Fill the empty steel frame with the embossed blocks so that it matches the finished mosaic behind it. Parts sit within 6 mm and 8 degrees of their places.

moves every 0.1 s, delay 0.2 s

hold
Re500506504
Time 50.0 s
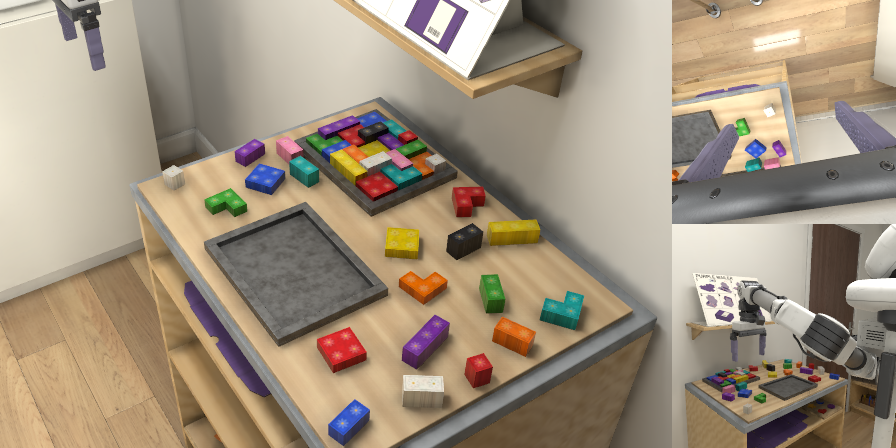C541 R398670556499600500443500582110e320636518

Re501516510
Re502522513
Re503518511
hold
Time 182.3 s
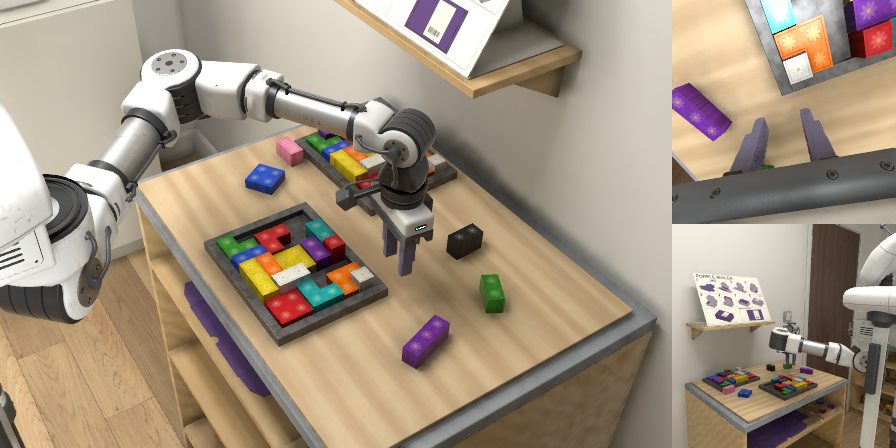C541 R531721483499600500464500593052e450664516

R552503494501515499500e544506474
R546506495500513499500e538507475
R537509497500510499500
R525511499501507499500
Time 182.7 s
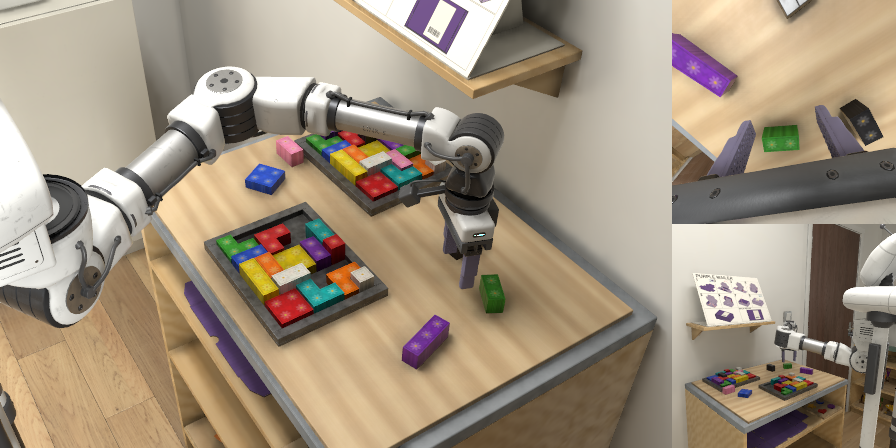C541 R553722481499600500485500599069e469666505

R514512499501504499500
R506508500
hold
R500500500500500500500
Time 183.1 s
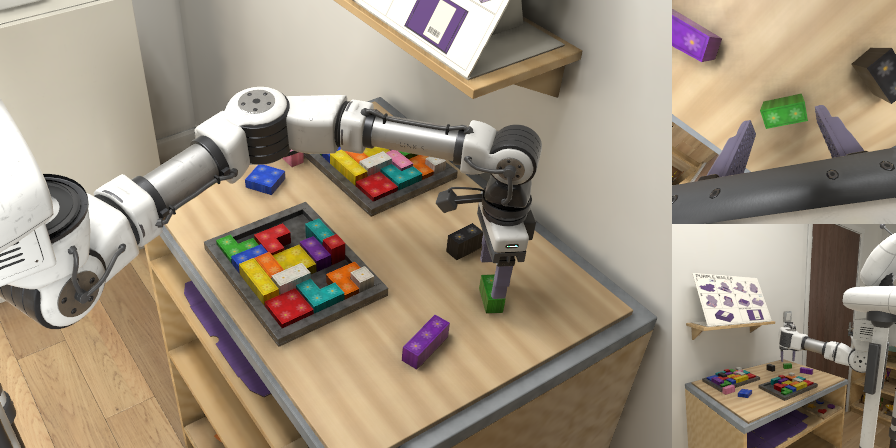C541 R562727480499600501494499600069e475669500

R500500500
hold
R500501500
R500505500
R500509501
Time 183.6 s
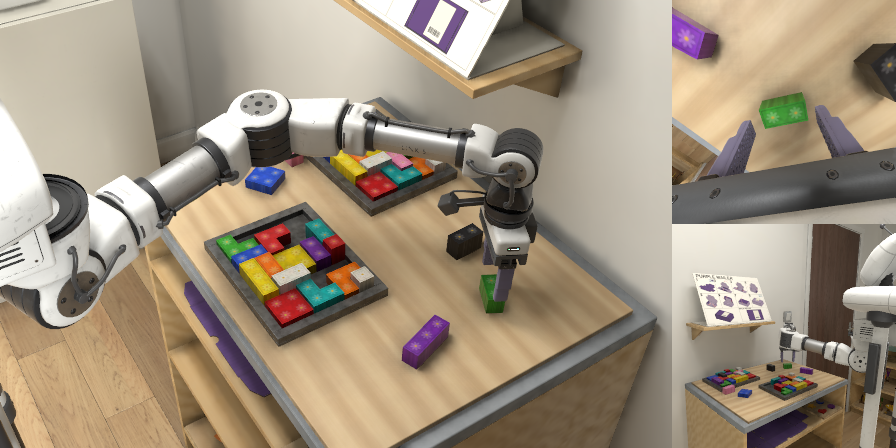C541 R562727480499600501494499600069e475669500

R500512501
R500512500
R500510500
R500506500
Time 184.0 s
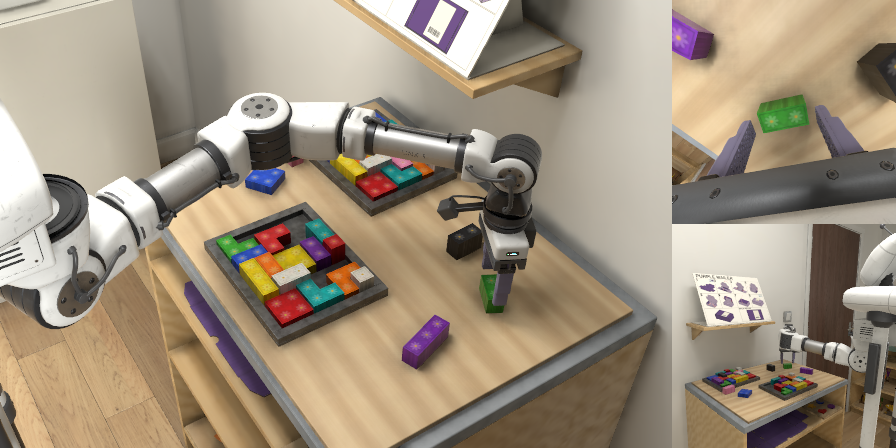C541 R562731480500600500494500600069e475672500

R500503500
hold
R500500500500501500474
hold
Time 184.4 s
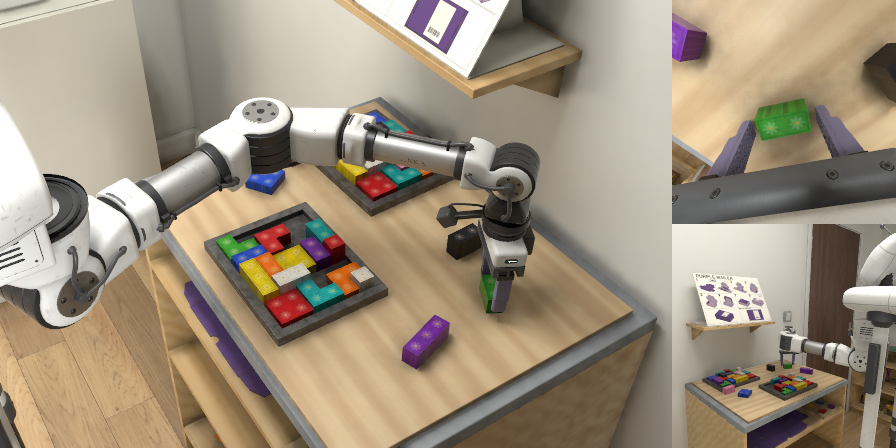C541 R562733480500600501494499600069e475673500

R500500500500500500500
hold
hold
hold
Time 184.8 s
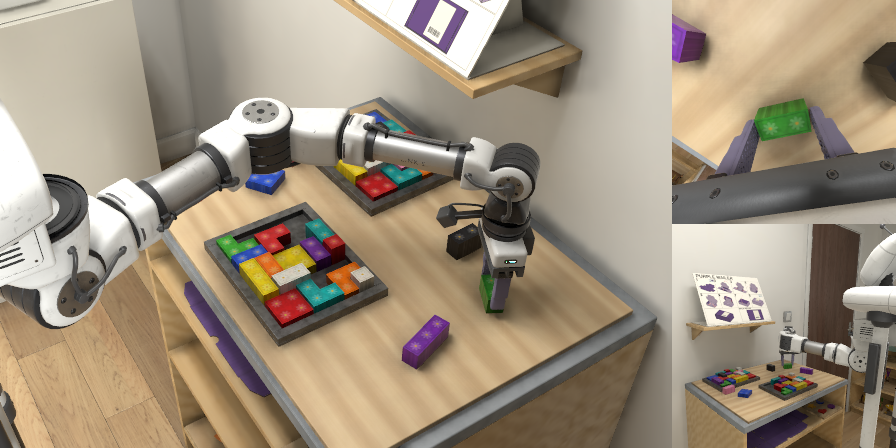C541 R562733480500600501495499600054e475673500

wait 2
R498493501500501500500
R494486502500503500500
R484481504500508500500e485487511
R474481506500513500500e477486517
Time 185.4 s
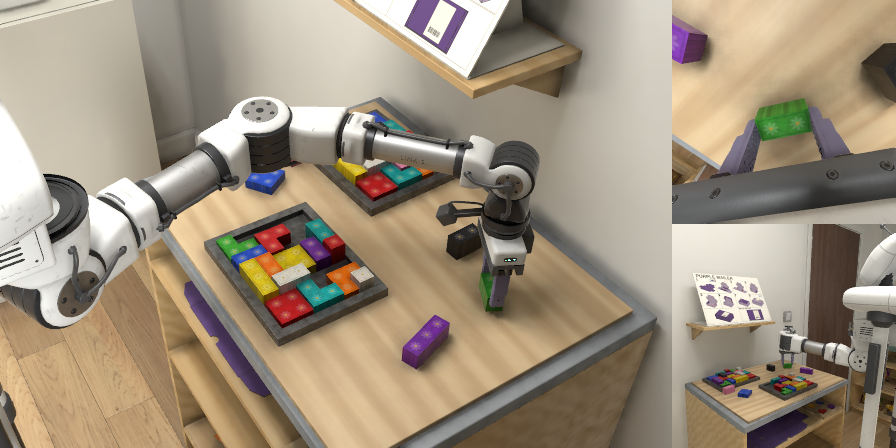C541 R561730480500600501497499600054e474671501

R468483508500516500500e472489520
R465486508500517500500e468493521
R464489509500518501500e469494519
R464490509500518501500e467496518
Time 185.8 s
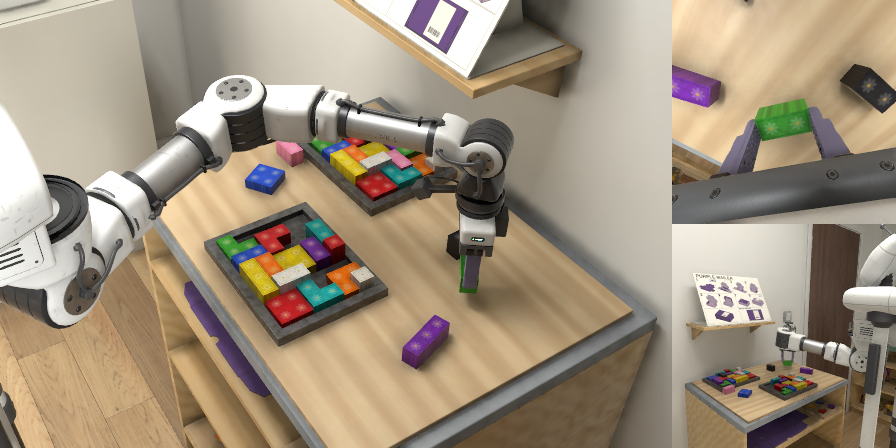C541 R549723483500600501518499598054e462667509

R464490509499518501500e467495516
R464490508500518501500
R464489508500518500500
R464491508500518500500
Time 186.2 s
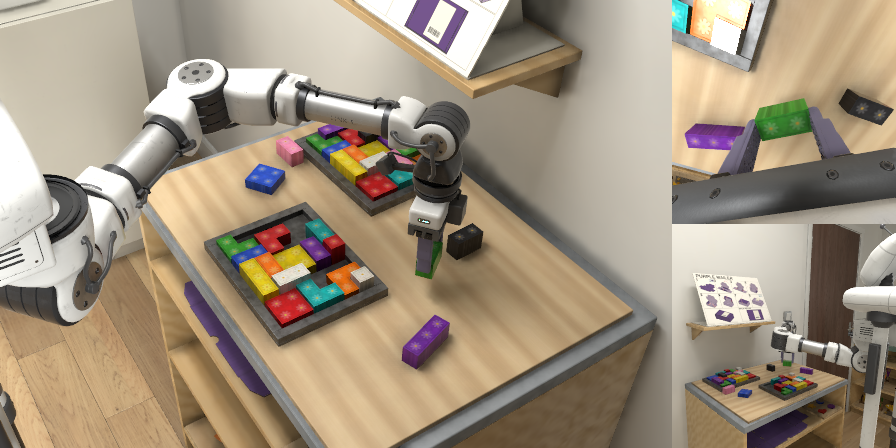C541 R534719487500600501544500590054e448664517

R464494509499518501500
R464497509500518501500e466500509
R464498509500518500500e464501508
R464500508500518500500e465501506
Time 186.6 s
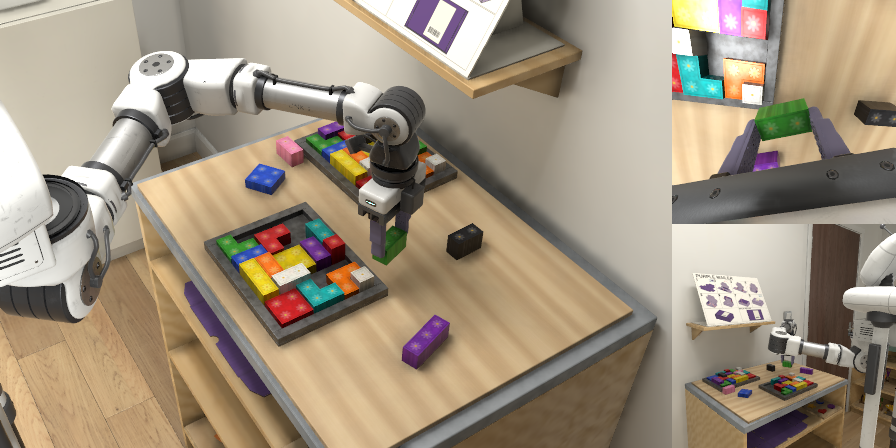C541 R518716491500600500566500575054e434665521

R467504508500516501500
R472508507500514501500
R480510505500510500500
R488511502500506500500
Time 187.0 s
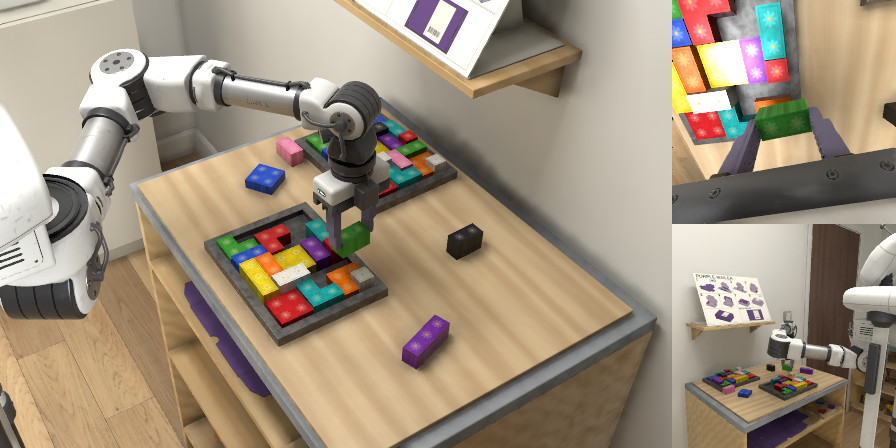C541 R504717494500600500582500557054e420666524

R495507501
hold
hold
hold
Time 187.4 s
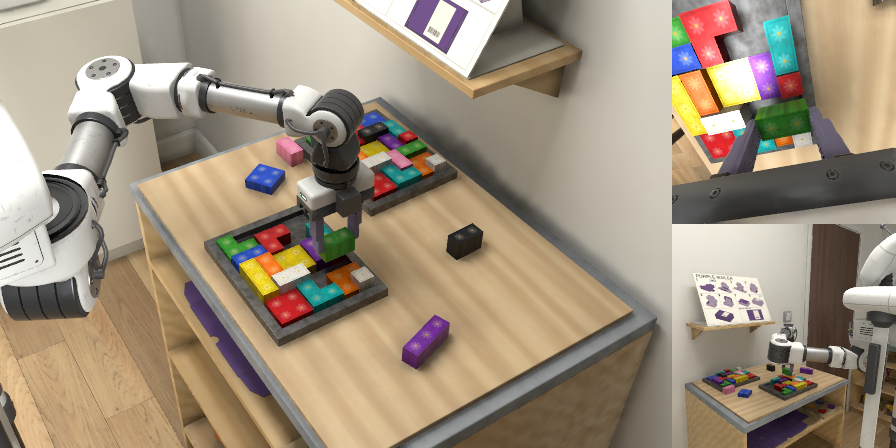C541 R501720495500600500585500553054e416669524

R501501500
R501503500
R501505500
R500506500
R500506500
R500505500
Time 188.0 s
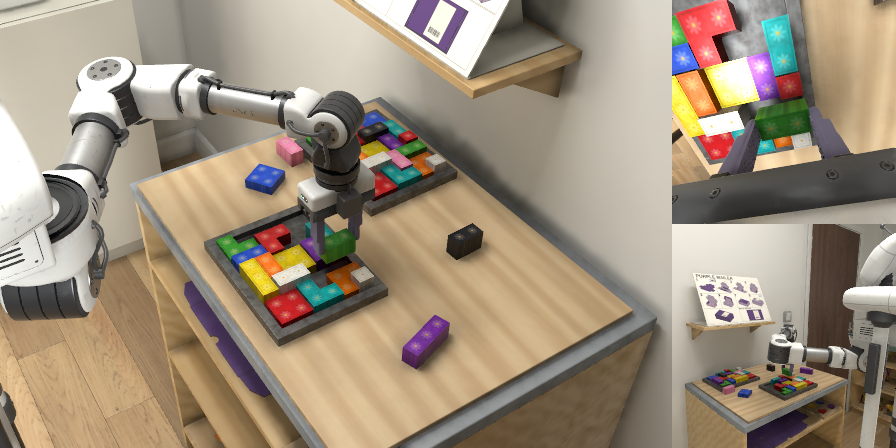C541 R501722495500600500585500553054e416670524

R500505500
R500506500
R500506500
R500504501
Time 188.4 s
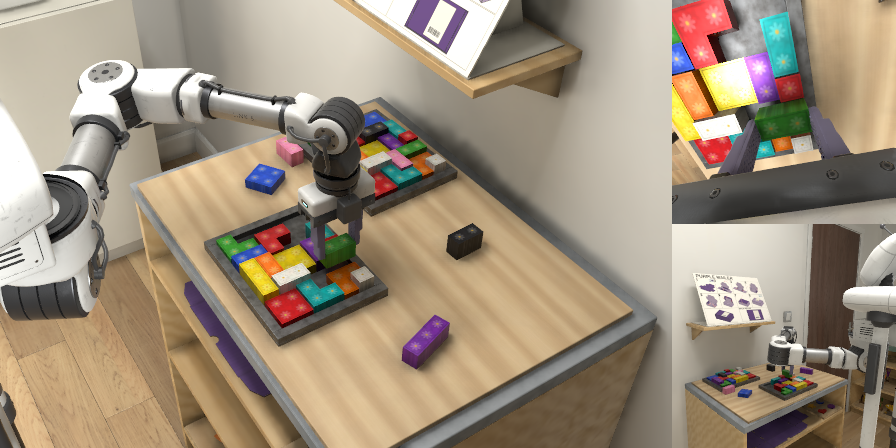C541 R501724495500600500585500553054e416671525

R500503502
R500503502
R500504501
R499505499
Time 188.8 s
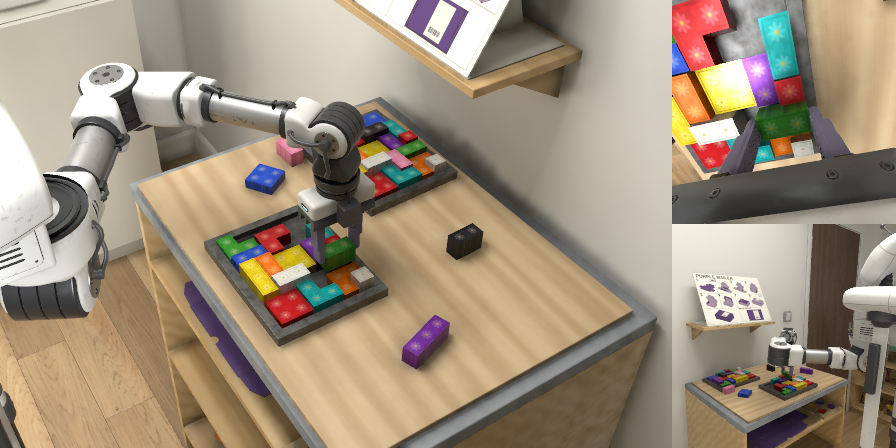C541 R501726495500600500585500553054e416672525

R498505498
R498504499
R500504500
R501505500e500498500
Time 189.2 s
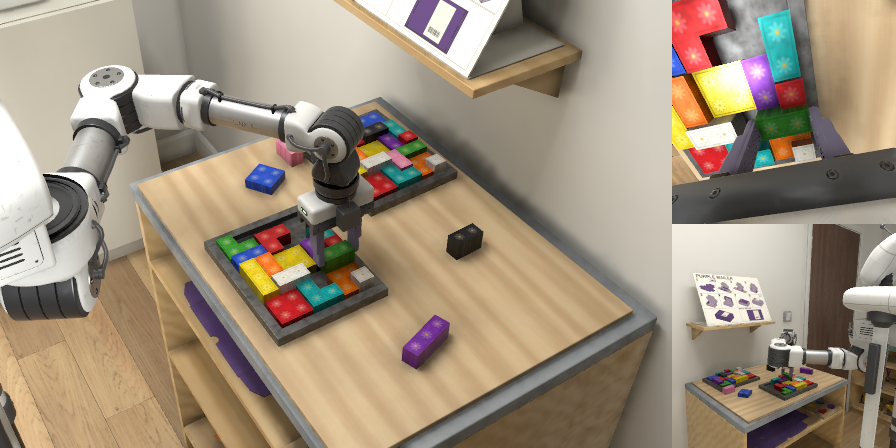C541 R501728495500600500585500553054e416673525

R501506500e500498500
R500505500e501503500
R500505500e501504500
hold
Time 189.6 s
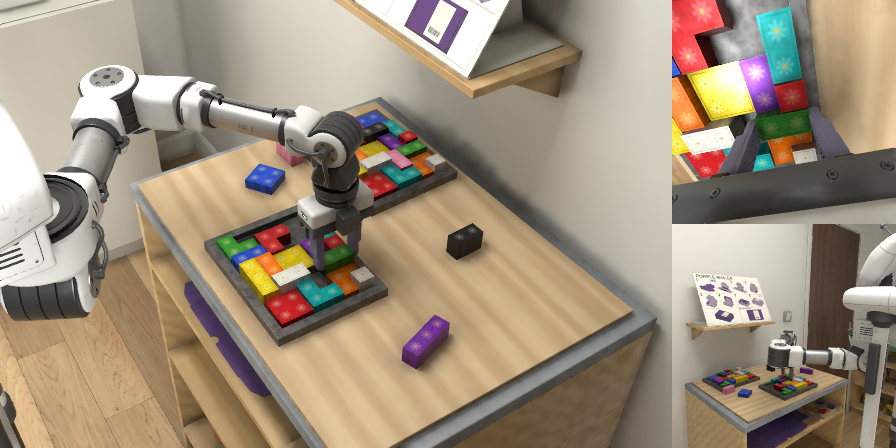C541 R501730495500600500585500553054e416674525

R500502500
hold
hold
R500500500500500500510
R500500500500500500508
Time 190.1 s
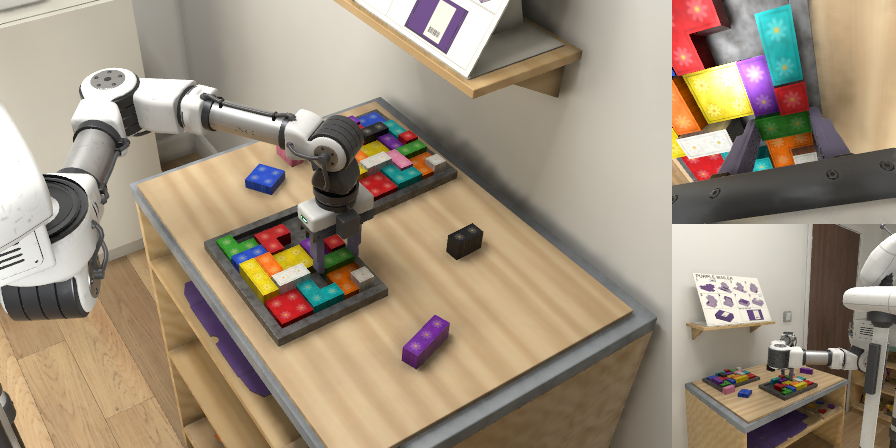C541 R501731495500600500585500553054e416674525

hold
hold
hold
hold
hold
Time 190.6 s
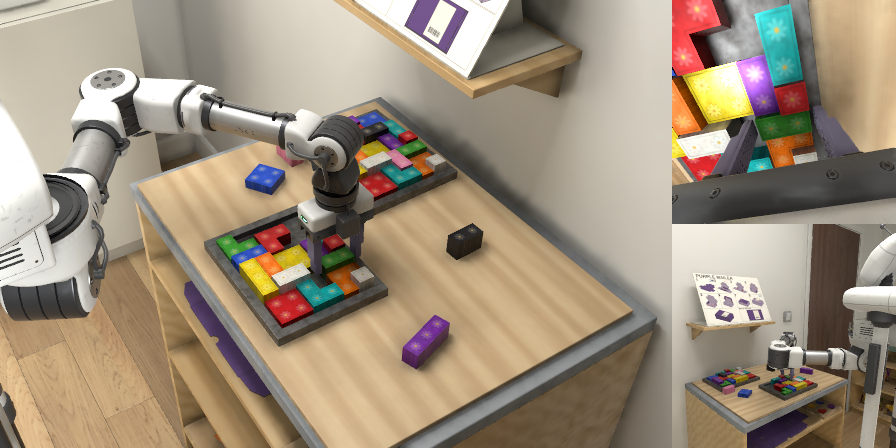C541 R501731495500600500585500553062e416674525

hold
R500491500
R502482498
R508475491500498500500
R516475481500495500535e524485497
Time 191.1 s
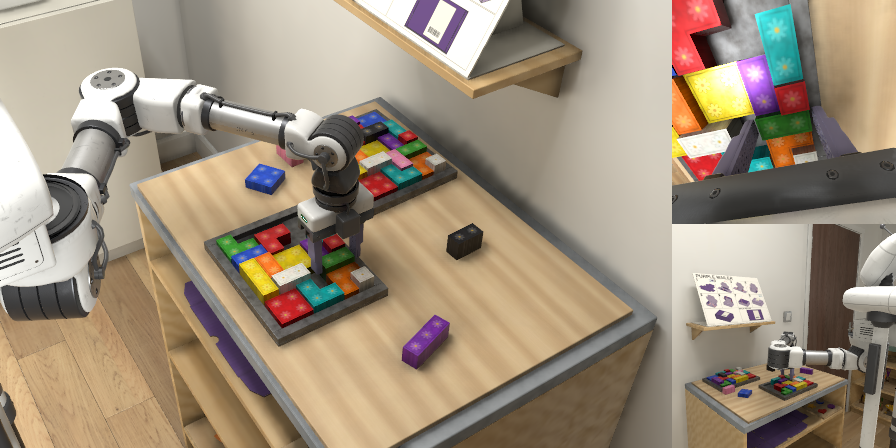C541 R501729495500600500585500553062e416672525

R526483469500493500500e537486495
R533493461500491500500e547489492
R536499457500490500500e552495489
R537502456500490500500e552497486
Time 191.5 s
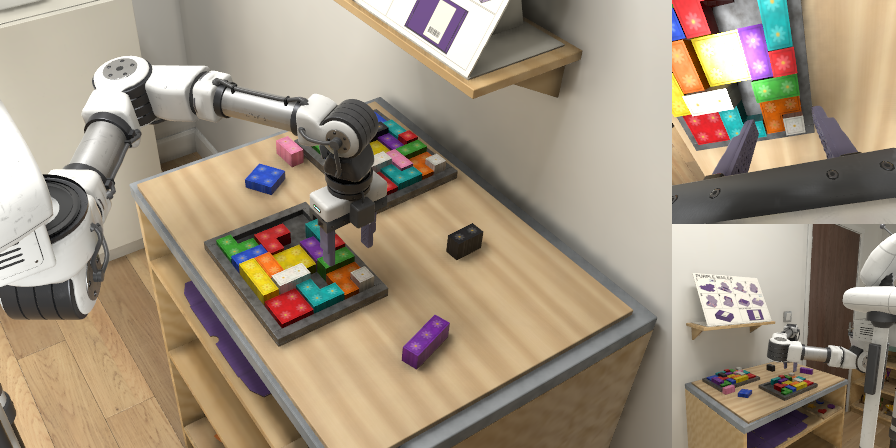C541 R509720485500600500581500559065e430667522

R537503457499490500500e552498482
R535504458499490500500e548498480
R530507464500492500500e539501482
R524510471500494499500e531503484
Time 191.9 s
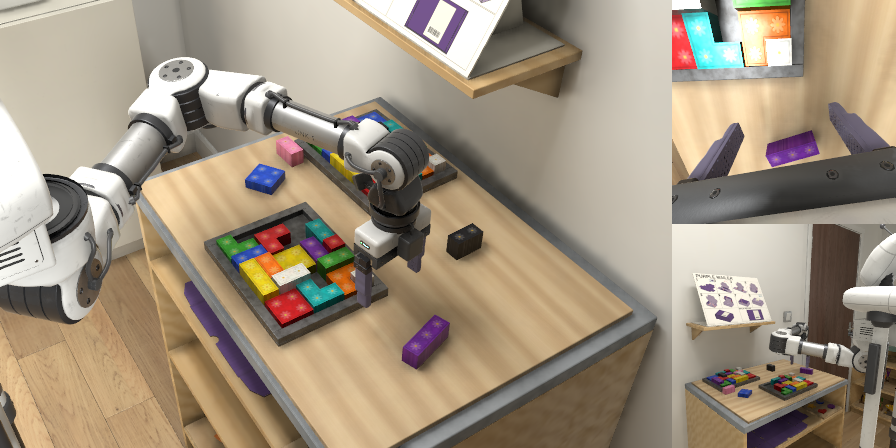C541 R525721467499600500571501571097e452666515

R516512481500496499500
R509511489500497500500
R505507496
hold
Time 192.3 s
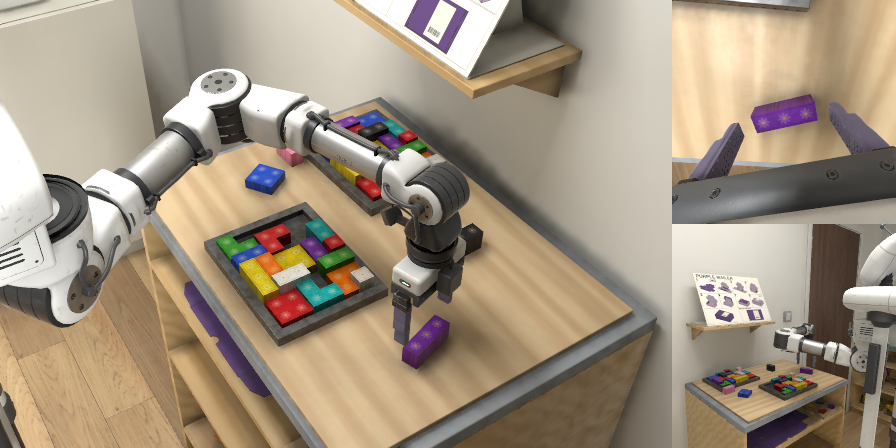C541 R534726456499600500565500576097e462667510

hold
R499500500
hold
R499505500
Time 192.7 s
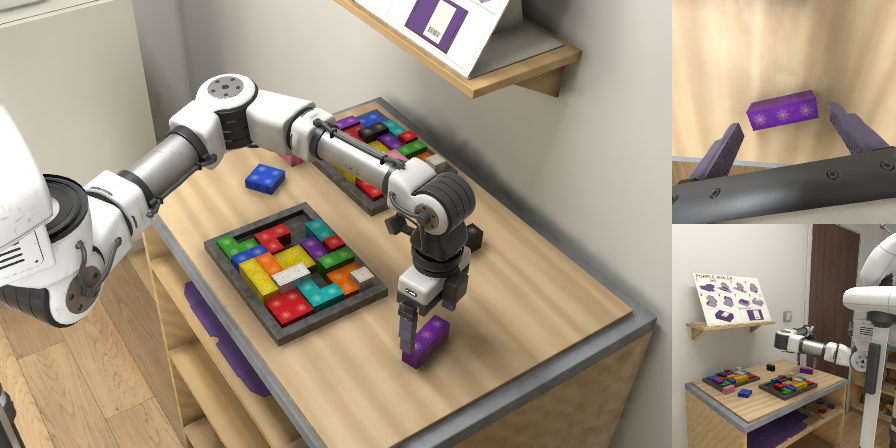C541 R534727455499600500564500577097e463668509

R499509500500500499500
R500512500
R500511500
R500509500
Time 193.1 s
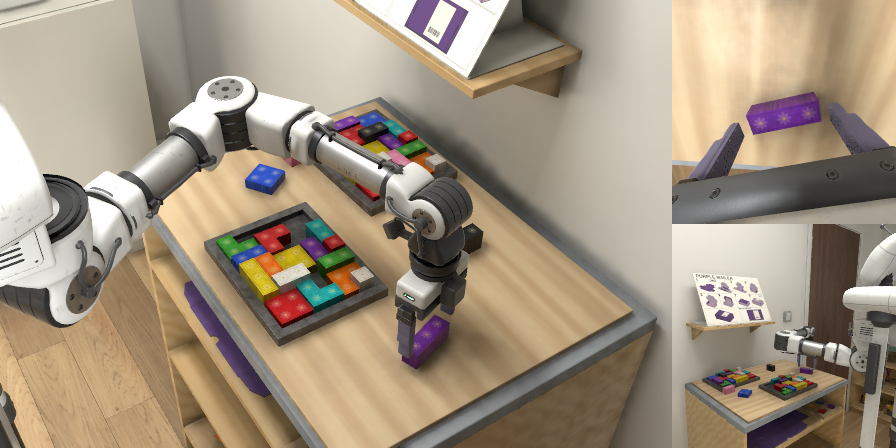C541 R534730455500600500564500577097e462670510

R500506500
R500503500
hold
R500501500500500500474
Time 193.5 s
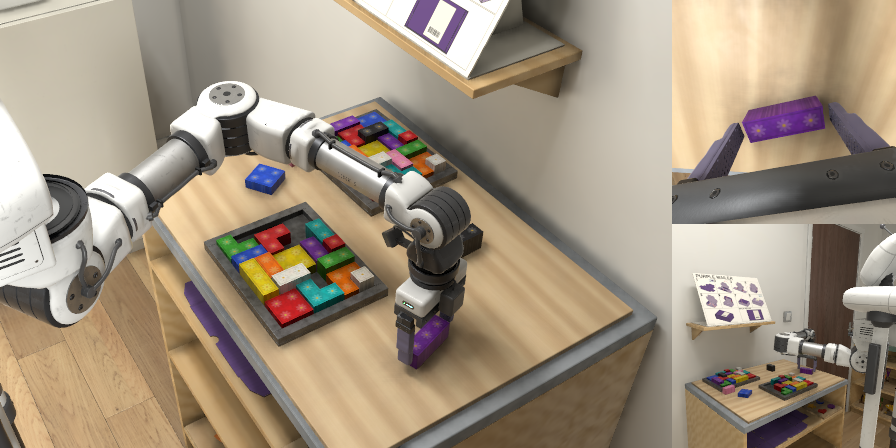C541 R534733455500600500564500577097e462671510

hold
R500500500
hold
hold
